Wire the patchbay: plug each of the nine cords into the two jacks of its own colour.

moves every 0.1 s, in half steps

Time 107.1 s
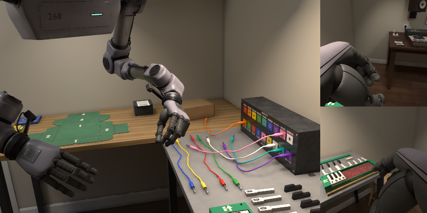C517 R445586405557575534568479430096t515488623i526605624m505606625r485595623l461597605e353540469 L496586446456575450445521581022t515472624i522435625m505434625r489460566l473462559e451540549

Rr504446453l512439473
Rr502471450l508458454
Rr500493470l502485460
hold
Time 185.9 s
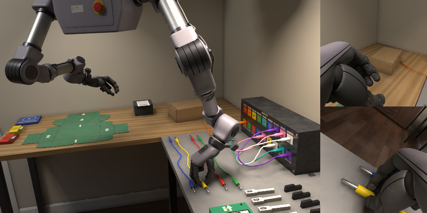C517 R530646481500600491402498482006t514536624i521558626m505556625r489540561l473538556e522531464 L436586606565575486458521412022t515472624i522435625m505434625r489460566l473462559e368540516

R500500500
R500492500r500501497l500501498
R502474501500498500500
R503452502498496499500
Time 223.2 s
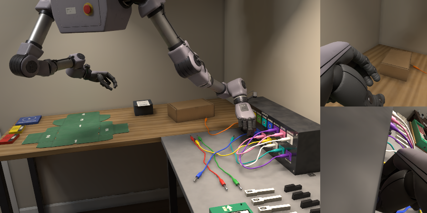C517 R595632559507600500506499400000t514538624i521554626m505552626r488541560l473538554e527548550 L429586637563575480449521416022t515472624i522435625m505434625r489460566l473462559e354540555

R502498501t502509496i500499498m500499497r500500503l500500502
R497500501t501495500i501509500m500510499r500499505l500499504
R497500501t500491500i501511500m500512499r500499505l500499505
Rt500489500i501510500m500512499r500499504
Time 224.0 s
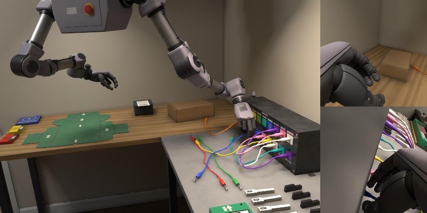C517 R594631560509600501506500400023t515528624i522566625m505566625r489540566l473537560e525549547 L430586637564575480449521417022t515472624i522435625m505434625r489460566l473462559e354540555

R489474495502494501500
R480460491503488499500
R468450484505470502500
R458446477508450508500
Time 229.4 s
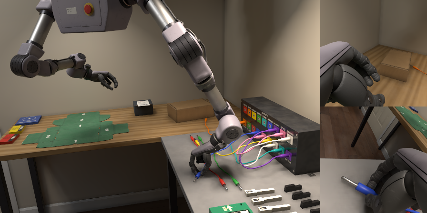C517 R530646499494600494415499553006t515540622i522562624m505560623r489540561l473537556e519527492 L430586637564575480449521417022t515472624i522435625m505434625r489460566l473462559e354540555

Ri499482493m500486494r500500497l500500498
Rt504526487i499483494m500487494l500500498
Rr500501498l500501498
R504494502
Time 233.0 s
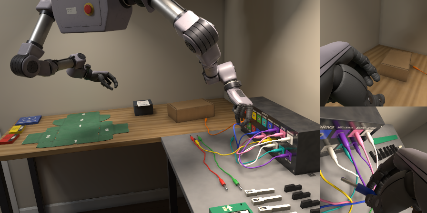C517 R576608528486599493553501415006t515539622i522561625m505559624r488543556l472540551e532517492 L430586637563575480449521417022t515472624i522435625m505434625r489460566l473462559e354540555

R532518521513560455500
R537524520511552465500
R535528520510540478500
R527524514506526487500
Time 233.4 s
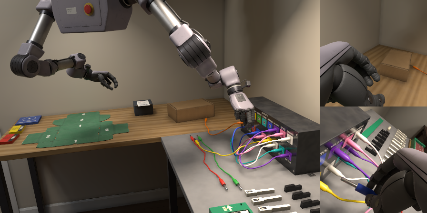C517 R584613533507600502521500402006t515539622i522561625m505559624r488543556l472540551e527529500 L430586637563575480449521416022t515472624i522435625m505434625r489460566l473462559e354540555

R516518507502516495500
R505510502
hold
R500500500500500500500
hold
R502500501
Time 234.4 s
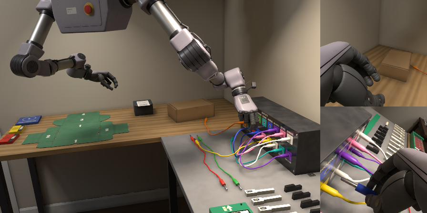C517 R590615535509600502514501401006t515539622i522561625m505559624r488543556l472540551e528534506 L430586637564575480449521417022t515472624i522435625m505434625r489460566l473462559e354540555

R531500509499506497500
R524500506
R518500504
R514500502
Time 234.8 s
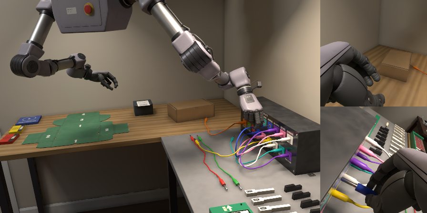C517 R595615536510599501511500401006t515539622i522561625m505559624r488543556l472540551e530536511 L430586637564575480449521417022t515472624i522435625m505434625r489460566l473462559e354540555

R508500501
Rt504526487i499482492
hold
hold
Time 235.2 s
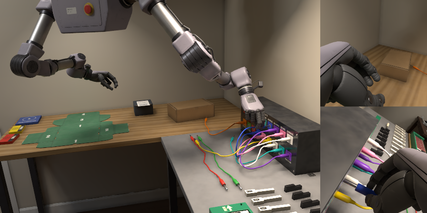C517 R596615536511599501511500401006t515539622i522561625m505559624r488543556l472540551e530536512 L430586637564575480449521417022t515472624i522435625m505434625r489460566l473462559e354540555

R506502501t505527486i499481492
R512502503
R514498504
R514496504
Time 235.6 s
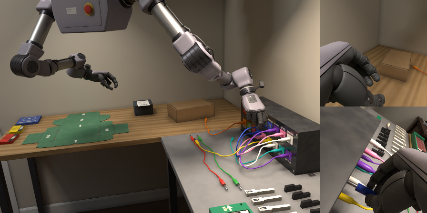C517 R598615536510599501511500401006t515539622i522560625m505559624r488543556l472540551e531536513 L429586637563575480449521417022t515472624i522435625m505434625r489460566l473462559e354540555

R514494504501500498500
R513496506
R511498505
R511498505
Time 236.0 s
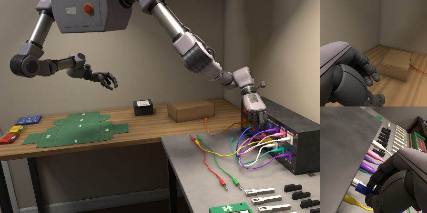C517 R599615537510599501511500401006t515539622i522561625m505559624r488543556l472540551e531536515 L429586637563575480449521417022t515472624i522435625m505434625r489460566l473462559e354540555

hold
hold
R507496503
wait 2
R504500500t505531483i498479490m500485492
R501502498t505532483i498478490
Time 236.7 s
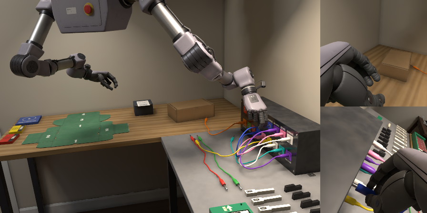C517 R599615537511599501511500401006t515539622i522560624m505559624r488543556l472540551e531536515 L429586637563575480449521417022t515472624i522435625m505434625r489460566l473462559e354540555

R501502498
R500502500t504525488i499483493m500488495
Rt501509497i500494498m500496498
Rt500499500i500501500m500501500
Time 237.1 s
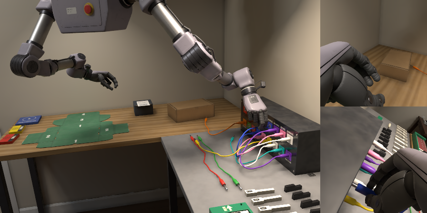C517 R599615537511599502511500401007t515538623i522561625m505559624r488543556l472540551e531537515 L430586637564575480449521417022t515472624i522435625m505434625r489460566l473462559e354540555

hold
Ri500501500
Rt500500499m500500499
R498500499t500499500i500501500m500502500
R487500494499506502500t500499500m500502500
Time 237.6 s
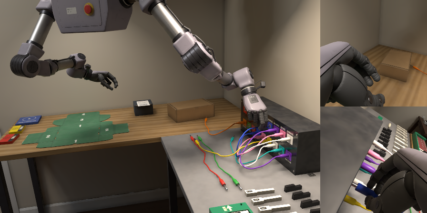C517 R599615537511599502511500401011t515536622i522563625m505561624r488543556l472540551e531537514 L430586637564575480449521417022t515472624i522435625m505434625r489460566l473462559e354540555

R476500490500510504500t500499500m500501500
R482500492500508504500m500499500
R493500497t500496502m500501501r500497510l501498509
Rt500499502i500497500m500498501
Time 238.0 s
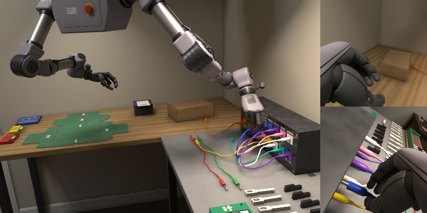C517 R596615535509600501506501400015t514533623i522564625m505562624r489540561l473538555e531536513 L430586637564575480449521417022t515472624i522435625m505434625r489460566l473462559e354540555

Rm500497501
Rt501503500i500496500
Rt500504500i500496500m500496500
Rt500504500i500496500m500495500
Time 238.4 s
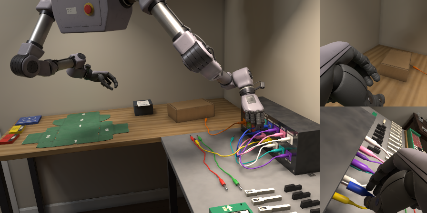C517 R596615535509600501506500400009t515536624i522559625m505559625r489540566l473538560e531536513 L430586637564575480449521417022t515472624i522435625m505434625r489460566l473462559e354540555

Rt500504500i500496500m500495500
Rt500504500i500496500m500495500
Rt500499500i500497500m500495500
Ri500501500m500494500
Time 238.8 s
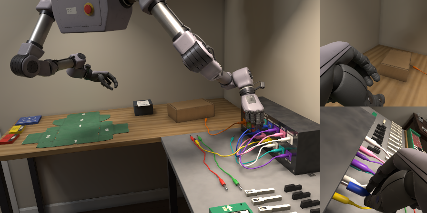C517 R596615535509600501506500400004t514536625i521556626m505554626r489540566l473538560e531536513 L430586637564575480449521417022t515472624i522435625m505434625r489460566l473462559e354540555

Rm500493499
Rt501503499i500499500m500495499
Rt502519494i499491497m500491495r500501499l500500499
Rt504535484i499483493m500485489r500500497l500500497
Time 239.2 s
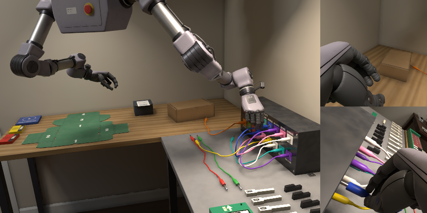C517 R596615535509600501506500400001t514536625i521554625m505552626r489540565l473538559e531536513 L430586637564575480449521417022t515472624i522435625m505434625r489460566l473462559e354540555

Rt507544474i498479489m500479485
Rt507543475r500500497
Rr500500497l500500498
Rr500500497l500500498
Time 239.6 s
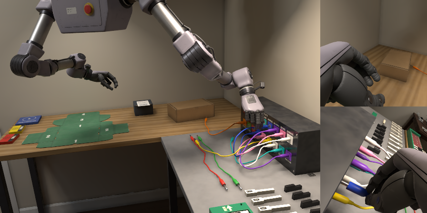C517 R596615535509600501506500400000t514539624i521554624m505552626r489540562l473538556e531536513 L430586637564575480449521417022t515472624i522435625m505434625r489460566l473462559e354540555

Ri498479490m500478486r500500497l500500498
R502500501r500501497l500500498
R510498502l500501498
R519494506
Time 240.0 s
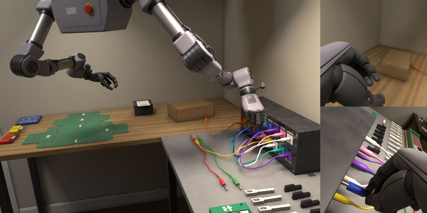C517 R596615535508600501506500400000t514539624i521554625m505552626r488541558l473538554e531536513 L429586637563575480449521417022t515472624i522435625m505434625r489460566l473462559e354540555

R523492508r500501498l500501498
R523490508
R521490507
R523490508r500501499l500501499
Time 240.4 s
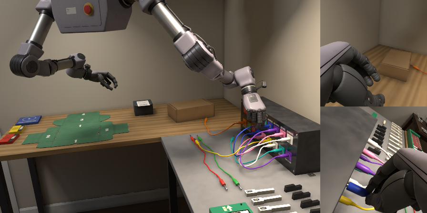C517 R598615536508600501506500400000t514539624i521554625m505552626r488542556l472539552e532536514 L429586637563575480449521417022t515472624i522435625m505434625r489460566l473462559e354540555

R518494508
R518494510
R518494508
R518492508
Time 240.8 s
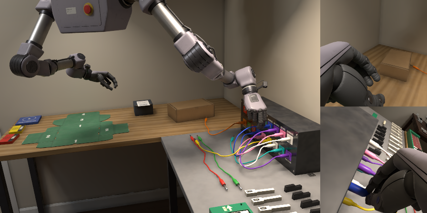C517 R598615536507600500506500400000t514539624i521554625m505552626r488543556l472540551e533536516 L429586637563575480449521417022t515472624i522435625m505434625r489460566l473462559e354540555

hold
hold
R519496506
R523498508
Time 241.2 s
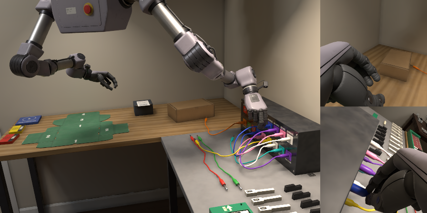C517 R599615536508600501506500400000t514539624i521554625m505552626r488543556l472540551e533536516 L429586637563575480449521417022t515472624i522435625m505434625r489460566l473462559e354540555

R525496509
R528492510
hold
hold
hold
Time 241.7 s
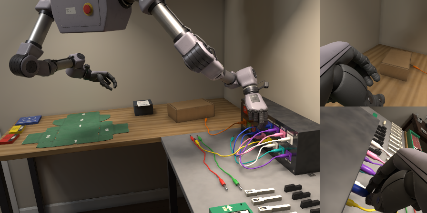C517 R599615536507600500505500400000t514539624i521554625m505552626r488543556l472540551e533536517 L429586637563575480449521417022t515472624i522435625m505434625r489460566l473462559e354540555

R513496506t507538479i498481491m500480488r500500501
R500498500t504520491i499492496m500493494r500499504l500499503
R498500499t502497499i501506499m500508498r500499505l500499504
Rt501489500i501511500m500513499r500497507l501497506
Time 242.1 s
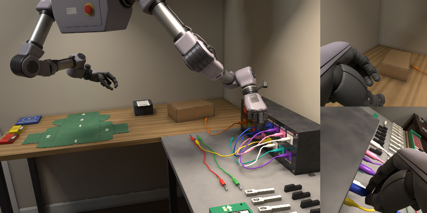C517 R599615536508600501506500400002t514539624i521556625m505555625r488542559l473539554e532536515 L430586637564575480449521416022t515472624i522435625m505434625r489460566l473462559e354540555

Rt501488501i501511501m500512500r500498507l500498506
R502498501t500490501i501508501r500499505
Rt500497500i500502500m500502500
R497492501m500499500
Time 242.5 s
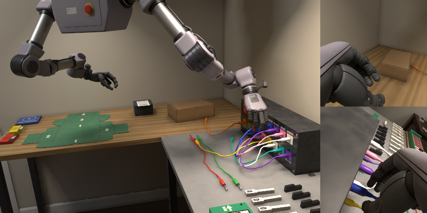C517 R599615536509600501506500400024t515527624i522567625m505567625r489540566l473537559e532536515 L430586637564575480449521417022t515472624i522435625m505434625r489460566l473462559e354540555

R494484499t500501500i500499500
R483474499
R468470503500496500500
R447472521500482500500
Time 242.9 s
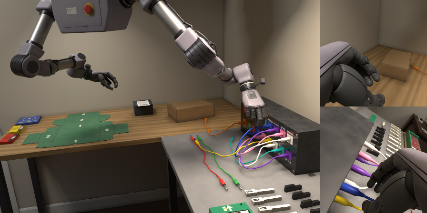C517 R596610536509600501507500400022t515528624i522566625m505565625r489540566l473537559e533532509 L430586637564575480449521417022t515472624i522435625m505434625r489460566l473462559e354540555

R432482540499466502500
R428500569499448502500
R435516589500432500500
R450536600498426499500
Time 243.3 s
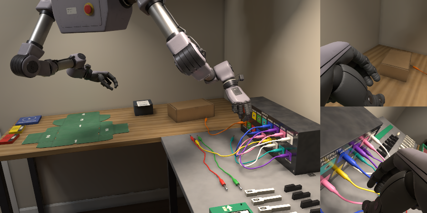C517 R582609549508600504540500409022t515528624i522566625m505565625r489540566l473537559e521539507 L430586637563575480449521417022t515472624i522435625m505434625r489460566l473462559e354540555

R464554602498422499500
R480574592501424498500
R489584574501428498500
R496582549501446498500
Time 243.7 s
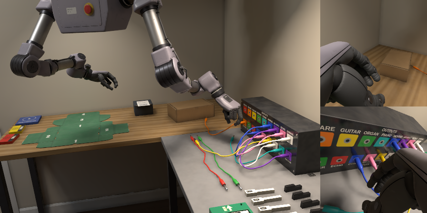C517 R577622567506600506581499442022t515528624i522566625m505565625r489540566l473537559e504550518 L430586637563575480449521417022t515472624i522435625m505434625r489460566l473462559e354540555

R502574531501462498500
R504554517501480498500
R504536506
R503518503
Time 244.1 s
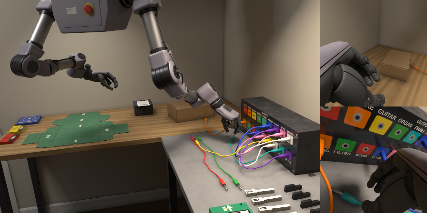C517 R577634572505600507590498457022t515528624i522566625m505565625r489540566l473537559e502553523 L430586637563575480449521417022t515472624i522435625m505434625r489460566l473462559e354540555

hold
hold
hold
R501510503500498500500
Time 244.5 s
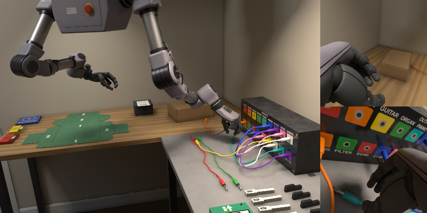C517 R577635572505600507590498457022t515528624i522566625m505565625r489540566l473537559e502553524 L430586637564575480449521417022t515472624i522435625m505434625r489460566l473462559e354540555

R503520508
R505532513500496500500
R509536515500494500500
R507536510
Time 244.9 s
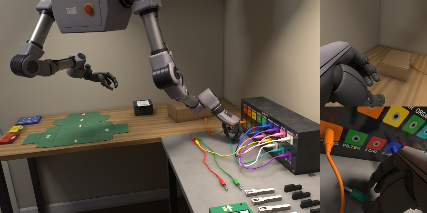C517 R578641574505600507591498460022t515528624i522566625m505565625r489540566l473537559e502555529 L430586637563575480449521417022t515472624i522435625m505434625r489460566l473462559e354540555

R503530503
R499522502
R500514500
R500508500
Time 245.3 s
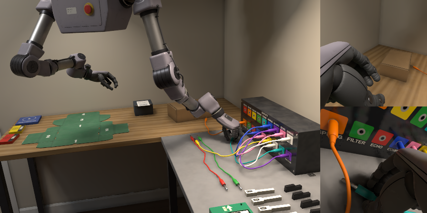C517 R579646575505600507592498460022t515528624i522566625m505565625r489540566l473537559e503555533 L430586637564575480449521417022t515472624i522435625m505434625r489460566l473462559e354540555

hold
Rt500501500i500498500m500500501
Rt500504500i500495500m500496501
hold
Rt500505500i499495500m500495500
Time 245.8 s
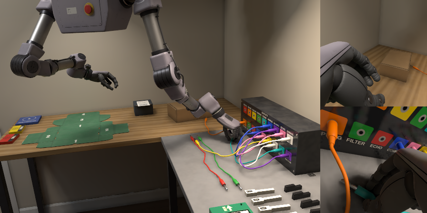C517 R579646574505600507592498460016t515531624i522561625m505562625r489540566l473537559e503555533 L430586637564575480449521417022t515472624i522435625m505434625r489460566l473462559e354540555

Rt500504500i499495500m500495500
Rt500504500i499495500m500495500
Rt500499500i500499499m500496500
Rm500495500
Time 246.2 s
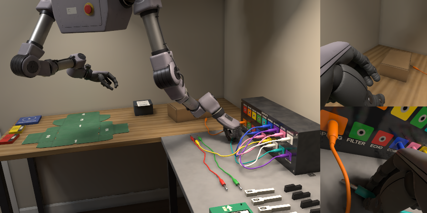C517 R579646575505600507592498460011t515532624i521559625m505557625r489540566l473537559e503555533 L430586637564575480449521417022t515472624i522435625m505434625r489460566l473462559e354540555

Rt500502499i500497499m500501500
Rt502516496i499491498m500496498r500500499l500501499
Rt503529489i499485495m500490495r500500497l500500497
Rt505536483i498481492m500485492
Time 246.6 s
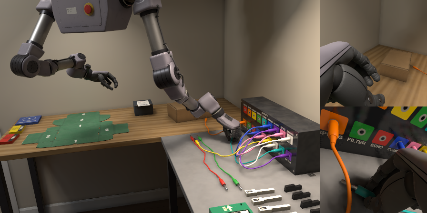C517 R579646575505600507592498460007t514535624i521557626m505556624r489540564l473538558e503555533 L430586637564575480449521417022t515472624i522435625m505434625r489460566l473462559e354540555

Ri498480491m500485492r500500497l500500498
Rm500485492r500500497l500500498
Rl500500498
Rr500500497l500500498
hold
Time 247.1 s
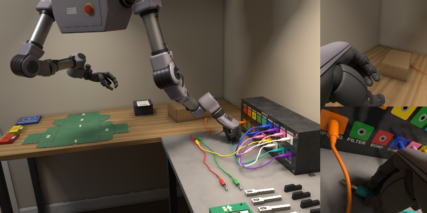C517 R579646575505600507592498460006t514536624i521557625m505556624r489540561l473537555e503555533 L430586637564575480449521417022t515472624i522435625m505434625r489460566l473462559e354540555

Ri498479491r500501497l500501498
R498500495
R494494489
R491484485r500501499l500501498
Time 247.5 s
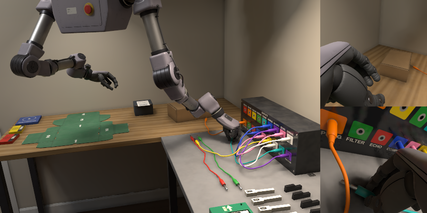C517 R578645574505600507592498460006t514536624i521557626m505556624r488541557l473538553e502555532 L430586637564575480449521417022t515472624i522435625m505434625r489460566l473462559e354540555

R485472485
R464468487
R439470484r500501499l500501499
R410478480
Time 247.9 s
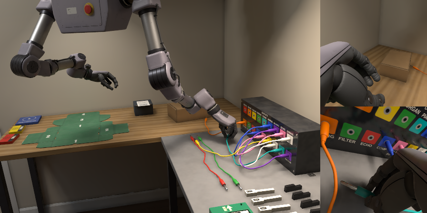C517 R571639571505600507592498460006t514536624i521557626m505556624r488542557l472539551e497554523 L430586637564575480449521417022t515472624i522435625m505434625r489460566l473462559e354540555

R392480477
R380480469500502500500
R383478464502506501500
R399470451502518501500
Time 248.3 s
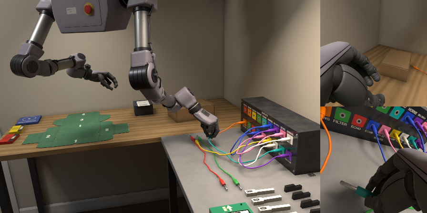C517 R548635565505600507591498458006t514536624i521557626m505556625r488543556l472540551e479551513 L430586637563575480449521417022t515472624i522435625m505434625r489460566l473462559e354540555

R414456438499530502500
R447440427499540502500
R483428423502546501500
R524418430500550500500
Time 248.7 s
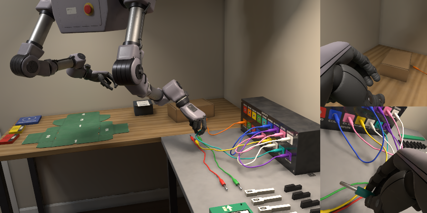C517 R536622550507600507577499436006t514536624i521557626m505556625r488543556l472540551e469543502 L429586637563575480449521417022t515472624i522435625m505434625r489460566l473462559e354540555

R553418444499550502500
R582428468499550502500
R603442484499550502500
R620460500499550502500
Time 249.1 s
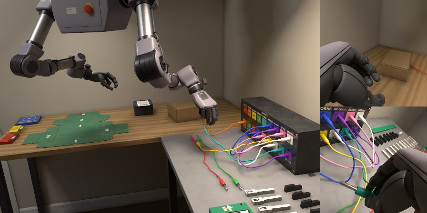C517 R550608542508600505550500413006t514536624i521557626m505556625r488543556l472540551e493539494 L429586637564575480449521417022t515472624i522435625m505434625r489460566l473462559e354540555

R628478508499550502500t507533484i498479490
R621500513499544502500
R609518515500534500500
R584532513500520500500
